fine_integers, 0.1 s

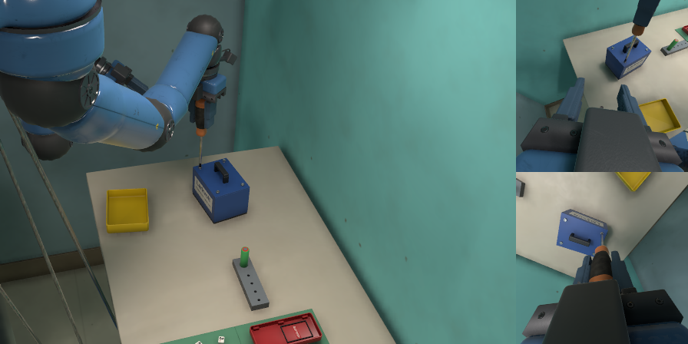R 419 267 241, 0 0 -100, -66 75 0, 30. L 314 403 209, 74 -38 -56, -51 -86 -10, 55. Base. Camera 67 -898 1076, 31 71 -63, 94 -34 9
41889,26734,24074,11055,-29389,18,3004,31361,40319,20950,25226,-7660,13836,5471,0,0,0

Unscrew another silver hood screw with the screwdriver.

41888,26717,23936,11665,-29151,15,27,31392,40353,20954,25225,-7658,13832,5471,15,1,-1
